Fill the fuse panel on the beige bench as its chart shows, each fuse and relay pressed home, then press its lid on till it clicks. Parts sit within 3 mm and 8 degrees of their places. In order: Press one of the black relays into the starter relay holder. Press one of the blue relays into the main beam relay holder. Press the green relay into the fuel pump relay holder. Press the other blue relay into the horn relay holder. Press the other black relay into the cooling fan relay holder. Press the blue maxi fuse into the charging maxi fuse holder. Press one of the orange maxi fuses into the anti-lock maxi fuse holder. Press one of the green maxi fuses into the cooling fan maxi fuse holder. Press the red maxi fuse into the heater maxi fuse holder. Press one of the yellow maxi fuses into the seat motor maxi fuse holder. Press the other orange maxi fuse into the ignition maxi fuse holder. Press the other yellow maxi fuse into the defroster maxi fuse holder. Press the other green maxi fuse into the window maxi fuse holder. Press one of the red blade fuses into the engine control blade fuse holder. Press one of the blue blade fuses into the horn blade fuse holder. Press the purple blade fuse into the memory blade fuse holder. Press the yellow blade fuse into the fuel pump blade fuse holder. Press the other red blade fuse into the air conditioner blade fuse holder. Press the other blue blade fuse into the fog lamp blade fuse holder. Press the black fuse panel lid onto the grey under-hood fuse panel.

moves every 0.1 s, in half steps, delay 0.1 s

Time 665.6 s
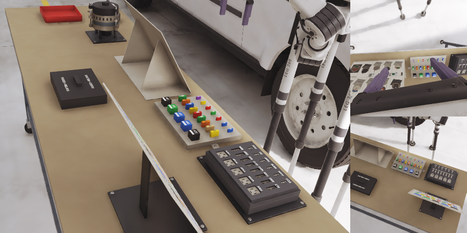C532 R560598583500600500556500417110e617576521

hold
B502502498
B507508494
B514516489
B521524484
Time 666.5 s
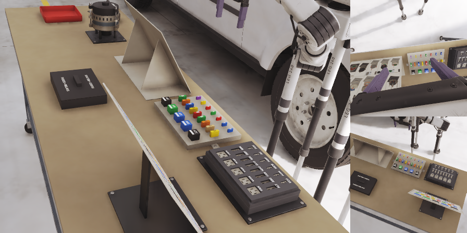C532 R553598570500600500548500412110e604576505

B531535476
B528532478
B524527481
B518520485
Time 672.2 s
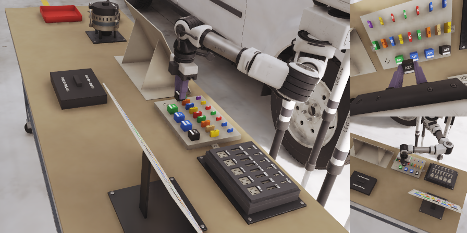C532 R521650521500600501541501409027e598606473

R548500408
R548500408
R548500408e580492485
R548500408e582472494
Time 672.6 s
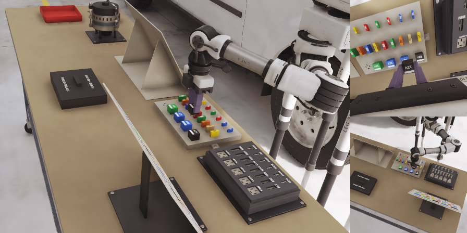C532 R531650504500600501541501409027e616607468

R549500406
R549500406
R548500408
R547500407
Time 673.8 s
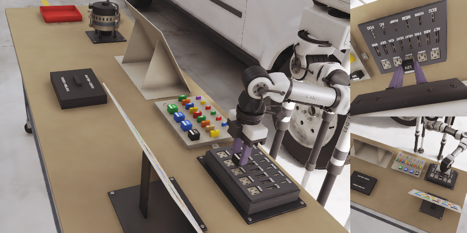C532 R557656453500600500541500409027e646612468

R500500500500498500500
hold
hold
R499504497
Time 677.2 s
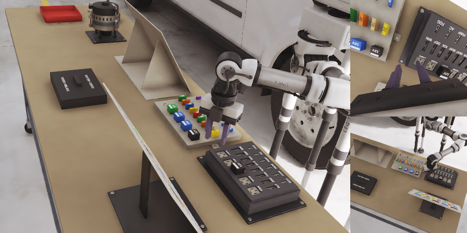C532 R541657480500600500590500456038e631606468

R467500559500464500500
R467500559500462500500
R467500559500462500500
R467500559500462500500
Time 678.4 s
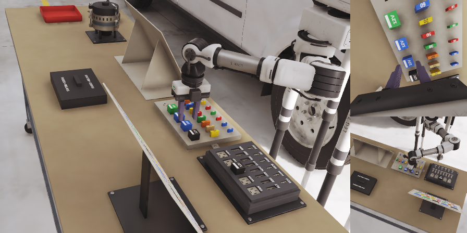C532 R524663512500600500593500538038e606600472

hold
hold
R500514500
R500528500
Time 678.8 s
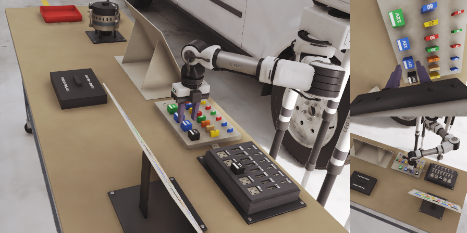C532 R524664512500600500591500541038e606600472

R500530500
R500520500
R502510501
hold
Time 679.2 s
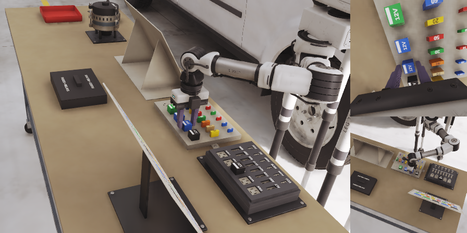C532 R524669512500600500591500541038e606602472

hold
R500500500500500500462
hold
hold
hold
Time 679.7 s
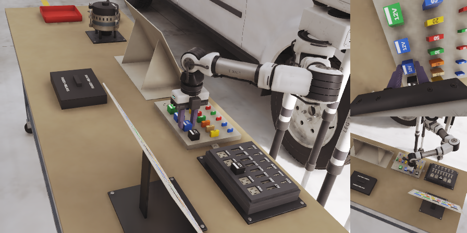C532 R524669512500600500591500541028e606603472

hold
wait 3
R500480500
R502458496
R507436486
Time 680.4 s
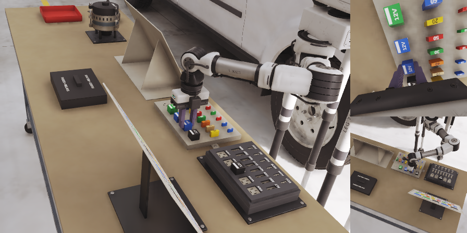C532 R524666512500600500591500541027e606600472

R516428470
R531442449
R544462428
R549480420
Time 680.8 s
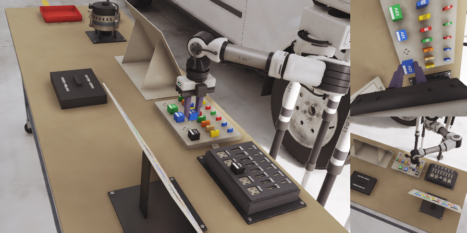C532 R529653503500600500591500541027e617596471

R551492416
R552498414
R551502416
R549508420500500500500
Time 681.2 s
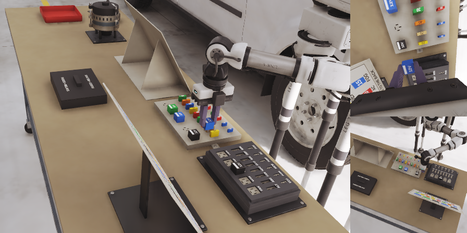C532 R540651484500600500591500541027e632598470

R543516426
R530526450
R515530476
R505520491
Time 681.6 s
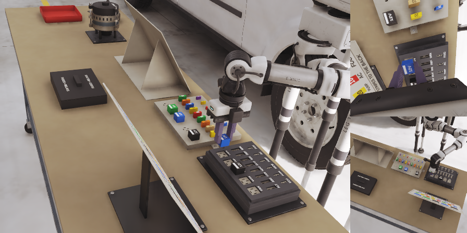C532 R549656471500600500591500541027e640602469

hold
R500500500
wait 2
R500504500
R500508500
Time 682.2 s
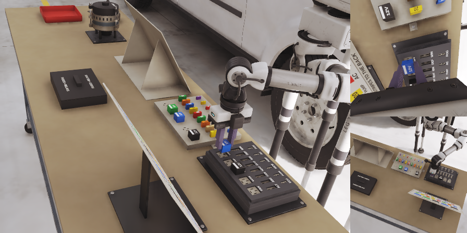C532 R549657471500600500591500541027e640603469

R500512500
R500516500
R499520502
R499522502
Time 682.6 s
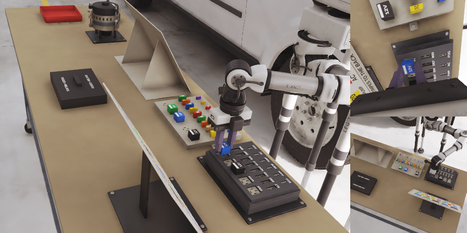C532 R549660471500600500591500541027e640604469

R500522500
R500526500
R500524500
hold
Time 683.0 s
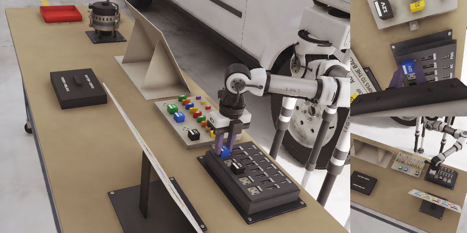C532 R549662471500600500591500541027e640605468

hold
R500510500
R500502500501500498510
R500500500500500500508
hold
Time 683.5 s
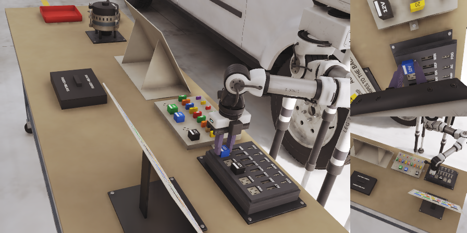C532 R549662471500600500591500541027e640605469

hold
hold
hold
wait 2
R498480504
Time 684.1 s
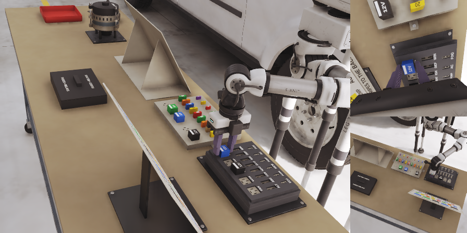C532 R549662471500600500591500541035e640605469

R493464514500500500503
R476472546
R457490577
R449498593
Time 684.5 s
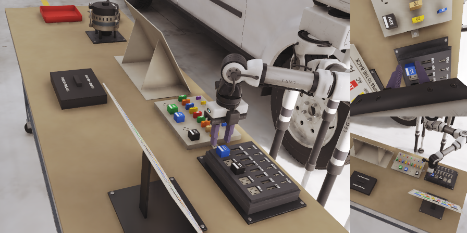C532 R542657483500600500591500541038e634601469

R447500596
R447500596
R447500596
R447500596
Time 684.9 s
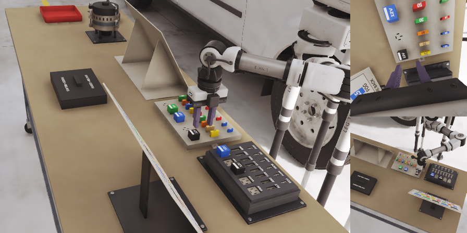C532 R532657501500600499591500541038e618598470

R447500596
R447500596
R447502596
R451508594
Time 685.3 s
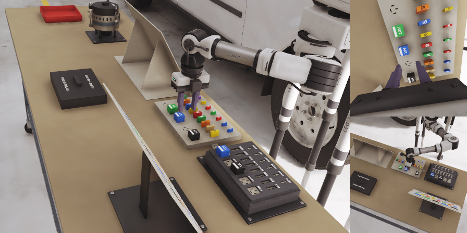C532 R521657523500600500591500541038e599597476

R455516585
R466526561
R480532534
R493522514
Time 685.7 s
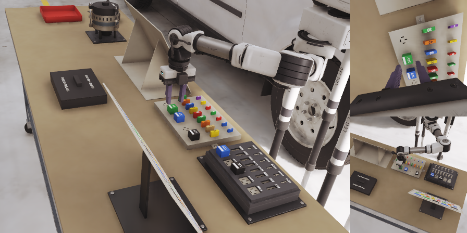C532 R513662536500600500591500541038e586598481

hold
hold
R500514500
R498528499
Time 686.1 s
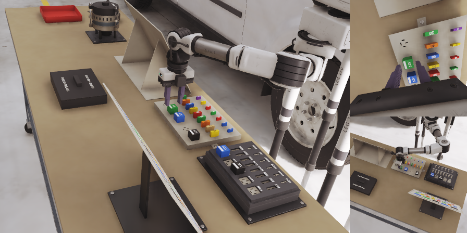C532 R513665537500600500591500541038e585599481

R500528500
R500520500
R500510500
hold
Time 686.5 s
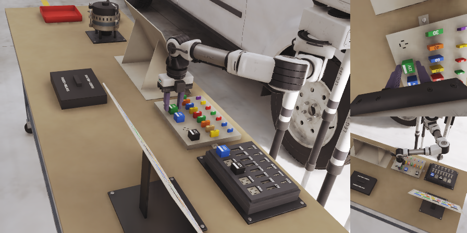C532 R513669537500600500591500541038e585601481

hold
R500500500500500500462
hold
hold
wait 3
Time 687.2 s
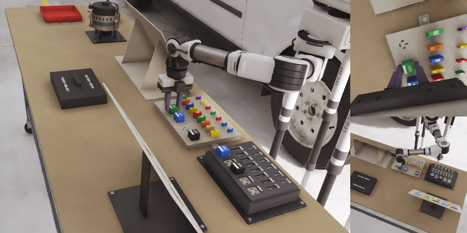C532 R513669537500600500591500541027e585601481

hold
hold
R500478500
R502454496
R509434482
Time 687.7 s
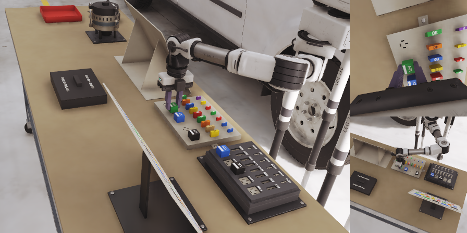C532 R513664537500600500591500541027e585599481

R519428465
R532442440
R542466420
R549484411
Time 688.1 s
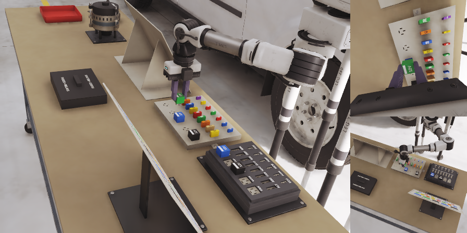C532 R519652524499600500591500541027e598594477

R548494408501500498500
R548500408
R550502409
R550500409
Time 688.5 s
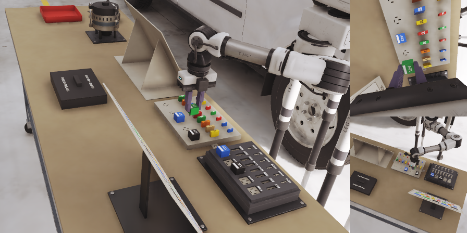C532 R532651502500600501591500541027e615597471

R548500408
R547500410
R547500410
R548500408
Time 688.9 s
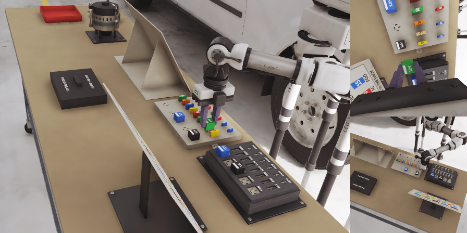C532 R542651482500600501591500541027e630599469

R550502409
R548508412
R542514420
R528524447
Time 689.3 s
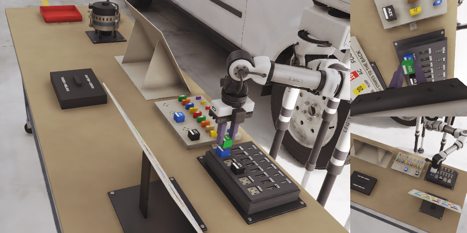C532 R551653465500600501591500541027e641603469

R514530473
R506522489
hold
hold
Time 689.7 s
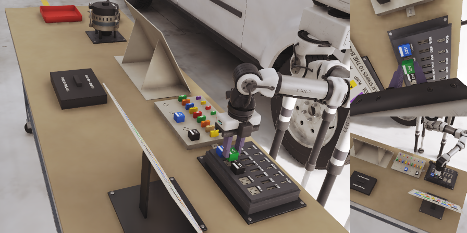C532 R553657461500600500591500541027e643605469

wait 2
R499504502
R499508502
R498512499
R498514499
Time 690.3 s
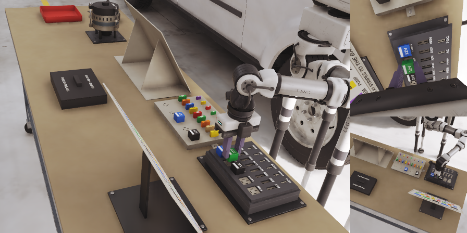C532 R553659462500600500591500541027e643606469

R500518500
R500520500
R500522500
R500526500
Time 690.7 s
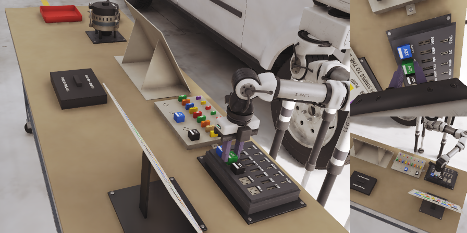C532 R553661461500600500591500541027e643607469

R500524500
R500518500
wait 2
R500510500
R500502500501500498510
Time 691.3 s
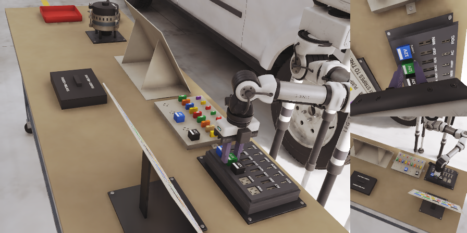C532 R553662461500600500591500541027e644607469

R499500502500500500508
hold
hold
hold
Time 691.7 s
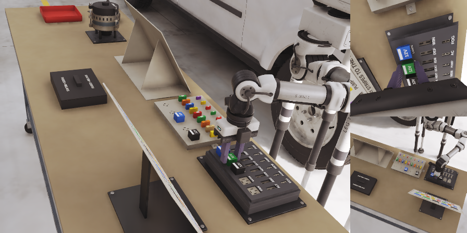C532 R553662462500600500591500541035e644607469

hold
hold
hold
R499480502
R494464511
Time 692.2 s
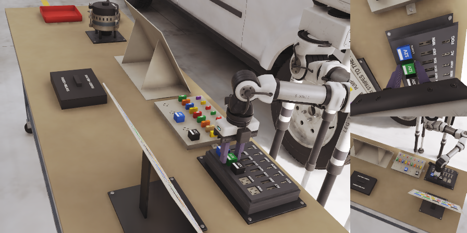C532 R553660462500600500591500541035e644606469

R479472541
R460490572500500500503
R449500588
R449500593
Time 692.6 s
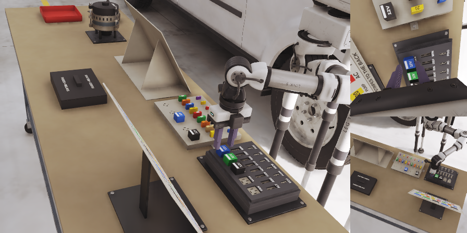C532 R544657478500600500591500541038e636603469

R449500593
R449500593
R449500593
R449500593
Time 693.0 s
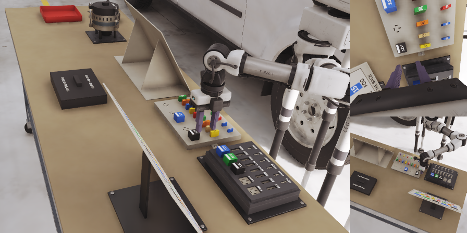C532 R534657496500600499591500541038e621601469

R449500593
R450502591
R452508588
R455516581
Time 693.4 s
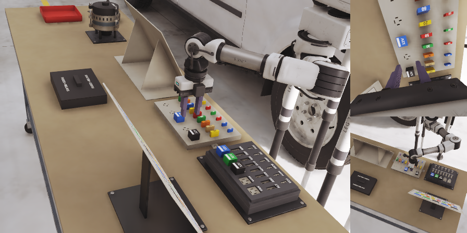C532 R523657516500600500591500541038e604599473

R468526558
R482532531
R493522512
hold
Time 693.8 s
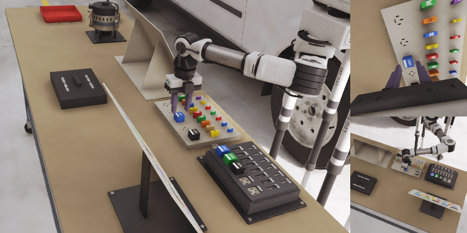C532 R518663524500600500591500541038e596601475

hold
hold
R500514500
R500528500
R501528498
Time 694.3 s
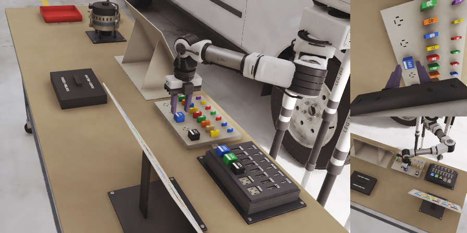C532 R519665524500600500591500541038e595602475

R501520498
R500510500
hold
hold
